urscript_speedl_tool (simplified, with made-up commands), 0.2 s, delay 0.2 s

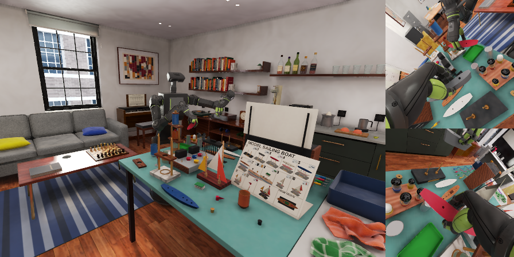R 11 400 1709, 0 100 1, 95 1 -31, 26, tips 15 25 124, 23 67 125, 6 66 125, -10 43 56, -22 42 51. L 261 296 1742, 0 100 0, 83 0 55, 15, tips 15 -36 125, 22 -67 126, 3 -65 126, -10 -40 66, -21 -39 60. Base. Camera 1404, 1 24 97, 100 -3 0

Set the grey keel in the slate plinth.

right: speedl(in_tool([0.000, 0.000, 0.000, 0.00, 0.00, 0.00]), a=5)
right: rq_move(226)
right: set_thumb([0.000, 0.000, 0.000])
right: set_index([0.000, 0.000, 0.000])
right: set_middle([0.000, 0.000, 0.000])
right: set_ring([0.000, 0.000, 0.000])
right: set_little([0.000, 0.000, 0.000])
left: speedl(in_tool([-0.022, 0.106, 0.195, 0.04, -0.01, -0.13]), a=5)
left: rq_move(255)
left: set_thumb([0.000, 0.000, 0.000])
left: set_index([0.000, 0.000, 0.000])
left: set_middle([0.000, 0.000, 0.000])
left: set_ring([0.000, 0.000, 0.000])
left: set_little([0.000, 0.000, 0.000])
set_base([0.000, 0.000, 0.00])
